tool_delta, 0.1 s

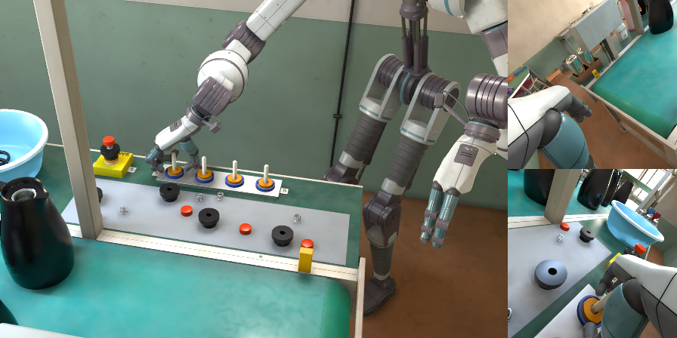R -198 974 1301, 1 100 0, -99 1 -13, 32, tips 24 23 134, 24 96 135, 8 54 92. L 394 741 860, 0 100 0, 51 0 86, 119, tips 21 14 152, 30 -130 154, 6 -130 154. Base. Camera 992, 2 59 80, 100 -3 0

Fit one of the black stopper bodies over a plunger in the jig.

R500499499500500500498t500500500i500497500m500500501 L500500500m500500500 B500500500
